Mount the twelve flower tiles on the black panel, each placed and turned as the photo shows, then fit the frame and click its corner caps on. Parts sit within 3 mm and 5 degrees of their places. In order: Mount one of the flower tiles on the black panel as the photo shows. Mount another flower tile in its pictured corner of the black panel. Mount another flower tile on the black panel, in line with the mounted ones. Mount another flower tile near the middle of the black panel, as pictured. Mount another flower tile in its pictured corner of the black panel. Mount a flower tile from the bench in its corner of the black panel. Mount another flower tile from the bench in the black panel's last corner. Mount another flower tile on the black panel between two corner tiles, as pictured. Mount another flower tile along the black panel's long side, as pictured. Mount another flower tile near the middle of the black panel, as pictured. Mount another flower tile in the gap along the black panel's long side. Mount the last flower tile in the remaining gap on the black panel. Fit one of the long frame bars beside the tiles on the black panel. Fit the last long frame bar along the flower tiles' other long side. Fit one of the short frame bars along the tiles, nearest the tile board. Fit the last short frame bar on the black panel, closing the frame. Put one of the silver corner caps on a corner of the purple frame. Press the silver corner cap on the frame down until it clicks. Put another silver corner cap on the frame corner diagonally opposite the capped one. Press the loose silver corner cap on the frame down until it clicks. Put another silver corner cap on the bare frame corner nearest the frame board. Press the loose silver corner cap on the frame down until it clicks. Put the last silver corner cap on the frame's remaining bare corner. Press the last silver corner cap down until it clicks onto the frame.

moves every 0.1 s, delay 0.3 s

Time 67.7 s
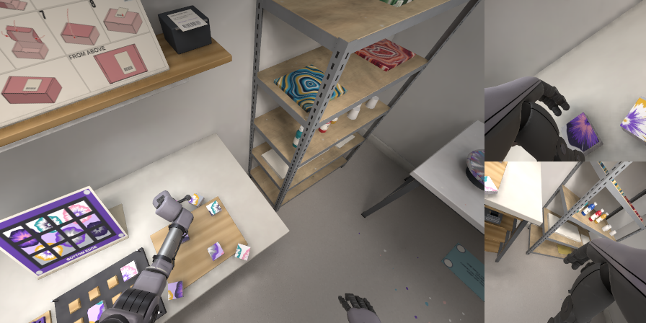C558 R582696231516599497503503600096t515488623i526605624m505606625r484606622l460602603e556631131 L420732336500600500567500426064t515493624i524414625m505413625r489460566l473463559e437655242

Lt500495500i500505500m500505500
L500501500t500496500i500505500m500505500
L500500500t500496500i500505500m500505500
Lt501495500i500502500m500502499
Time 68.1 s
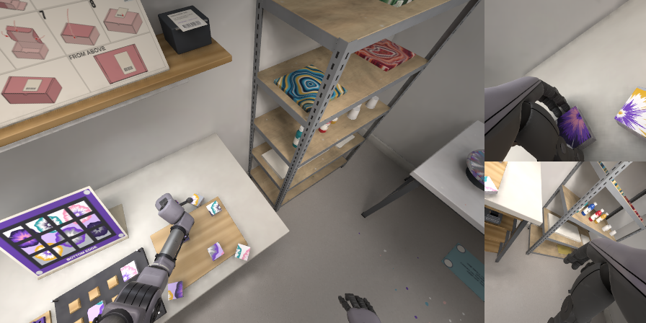C558 R582696231516599497503503600096t515488623i526605624m505606625r484606622l460602603e556631131 L420737336500600500567500426056t515489624i524418625m505418625r489460566l473463559e437654244

Lt501481497i499507499m500507498r500500498l500499498
Lt502469493i499513498m500513496r500500497l500500497
L500499500t502469493i499514497
L500492500t503472494i499516498m500515497r500500497l500500498
L499484500t503475495i499514498m500514497r500500497l500500498
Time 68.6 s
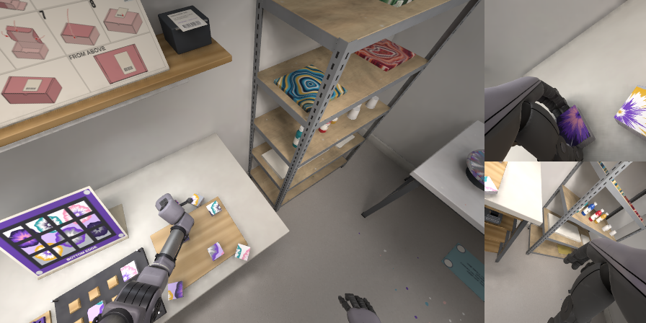C558 R582696231516599497503503600096t515488623i526605624m505606625r484606622l460602603e556631131 L420737336500600500567500426050t515486624i523421625m505421625r489460565l473462558e437654244

L497475497500503500500t503478496i499512498m500512497l500500498
L493469492500508500500t502481497i499510499m500510498r500500497l500500498
L484469480500519500500t501484498i499509499m500509498l500499498
L474476468499531500500t501486498i499508499m500508498r500499497l500499498
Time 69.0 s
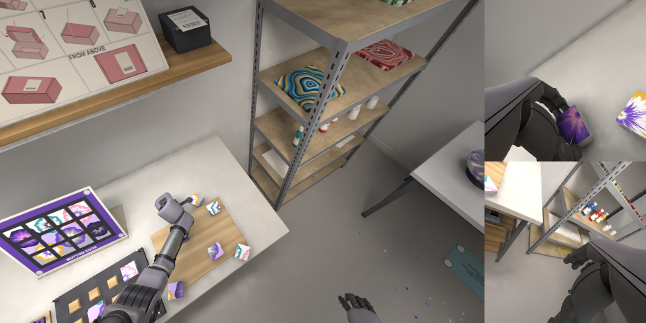C558 R582696231516599497503503600096t515488623i526605624m505606625r484606622l460602603e556631131 L420733336500600500567500426049t514486624i523421625m505421625r489460561l473462555e436655240

L465487456499542500500t501487498l500499498
L461494450500548500500i499507500m500507499r500499498
L460499448500547499500t501485498i499507499r500499499l500499499
L461500451500543499500t501483498i499508499m500508499r500499499l500499499
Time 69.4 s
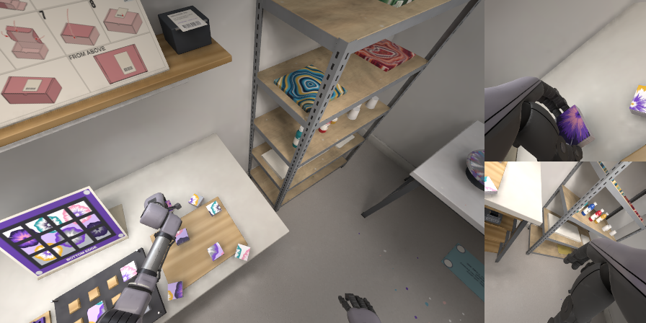C558 R582696231516599497503503600096t515488623i526605624m505606625r484606622l460602603e557631131 L412721326500600500539500408050t515486624i523421625m505421625r488459558l473462553e417655221

L463499455500537499500r500499499
L464499456500533499500r500499499l500499499
L467500460500527499500t502483498m500508498
L468500463500523499500
